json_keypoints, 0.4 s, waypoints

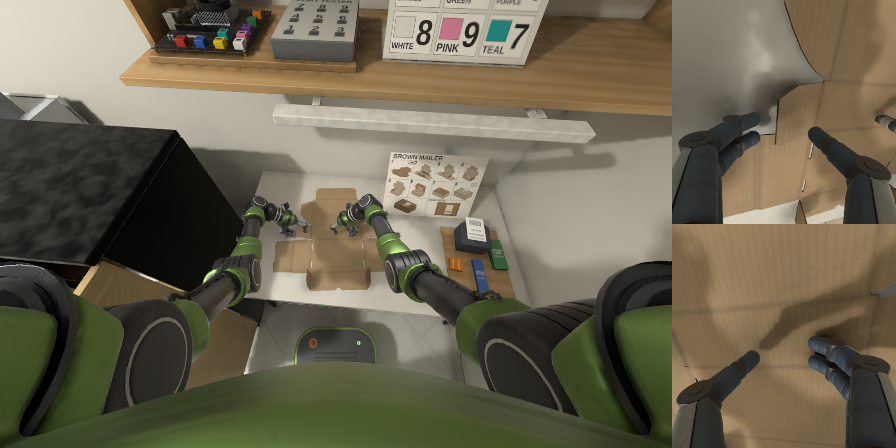R 588 -34 24, 0 13 -99, 1 -99 -13, 53, tips 0 -36 145, 12 34 147, -12 34 147. L 583 175 40, 0 -28 -96, 1 -96 28, 52, tips 0 35 145, 12 -34 147, -12 -34 147. Base. Head 0 60. Camera 99 1 950, 50 0 -87, 0 -100 0
{"right": {"points": [588.3, -49.9, 143.1, 587.9, 1.6, 28.7, 588.9, -70.5, 19.4], "thumb": [0.0, -35.5, 145.5], "index": [11.5, 34.3, 146.8], "middle": [-11.5, 34.3, 146.7]}, "left": {"points": [583.1, 208.8, 154.8, 583.8, 140.8, 49.5, 582.8, 209.9, 29.5], "thumb": [0.0, 35.3, 145.5], "index": [11.5, -33.7, 146.8], "middle": [-11.5, -33.8, 146.8]}, "base": [0.0, 0.0, 0.000], "head": [-0.002, 1.046]}

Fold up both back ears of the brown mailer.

{"right": {"points": [586.8, -52.1, 139.3, 586.0, 2.7, 25.9, 587.2, -73.0, 15.1], "thumb": [0.0, -35.1, 145.9], "index": [11.5, 37.3, 146.8], "middle": [-11.5, 38.4, 147.6]}, "left": {"points": [583.6, 207.6, 149.2, 584.7, 140.2, 43.4, 583.6, 210.5, 23.8], "thumb": [0.0, 35.5, 145.5], "index": [11.5, -34.2, 146.7], "middle": [-11.5, -34.2, 146.8]}, "base": [0.3, 0.6, 0.000], "head": [-0.014, 1.046]}
